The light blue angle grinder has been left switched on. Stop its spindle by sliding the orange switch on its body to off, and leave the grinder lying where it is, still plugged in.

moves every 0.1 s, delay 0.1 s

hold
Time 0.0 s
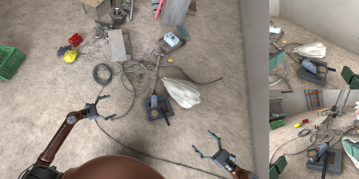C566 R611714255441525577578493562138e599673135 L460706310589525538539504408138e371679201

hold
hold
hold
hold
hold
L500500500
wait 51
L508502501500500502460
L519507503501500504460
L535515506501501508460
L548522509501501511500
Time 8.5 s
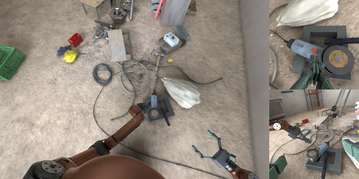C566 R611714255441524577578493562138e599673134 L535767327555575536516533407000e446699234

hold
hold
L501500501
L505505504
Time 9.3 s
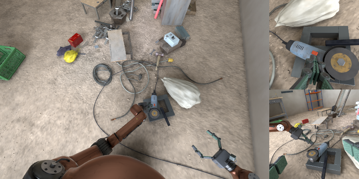C566 R611714255441525577578493562138e599673134 L541773330555575536516533407000e453696240

L527527515
L520523511
L512517507
L505513503
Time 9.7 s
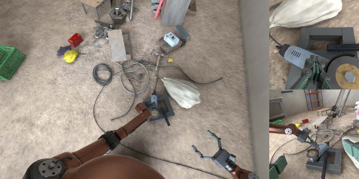C566 R611714255441525577578493562138e599672134 L549781335555575536516532407000e464690250

L500512499
L498511498
L495511497
L495510499
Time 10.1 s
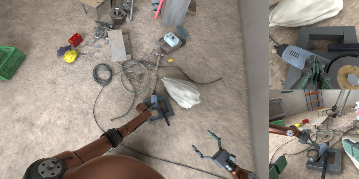C565 R611714255441524577578493562138e599673135 L550784335556575536516533407000e466688252

L495510502
L495509505
L495509506
L495509506
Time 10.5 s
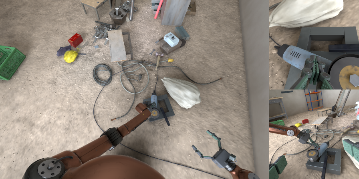C564 R611711258441524577578493562138e599669138 L549781340556574536516533407000e466685256

L495508505
hold
hold
L495508502
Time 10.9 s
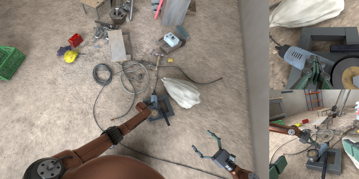C565 R611715255441524577578493562138e599673135 L550784338556575536516532407000e467687255

hold
hold
hold
L495507502
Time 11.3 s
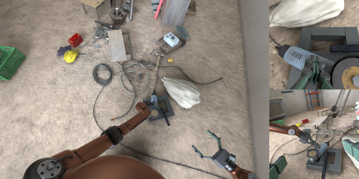C565 R611714255441524577578493562138e599673135 L550784338556575535516532407000e467687256

L497502501
L499495501500499501540e495503497
L498485500500499501540e488508491
L497475498501500501540e481513485
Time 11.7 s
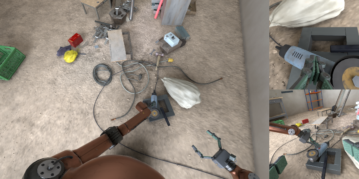C566 R611714255441524577578493562138e599673135 L549782338555576536517532407005e465688254

L492461494501500500540
L486452491500500500540
L479448487500500500540
R499499500 L475448484500500500540e466517470
